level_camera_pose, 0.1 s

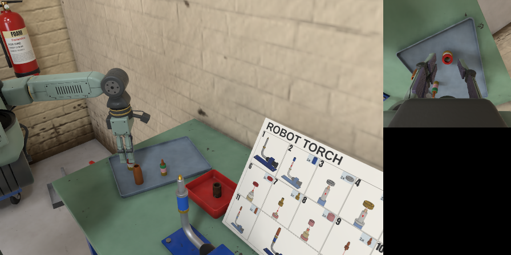R -243 607 878, 0 100 0, 1 0 100, 48. Base. Camera 673, -3 51 86, 100 7 0
R439652469500600500501500600048 B500500500

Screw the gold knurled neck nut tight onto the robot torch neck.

R439654470
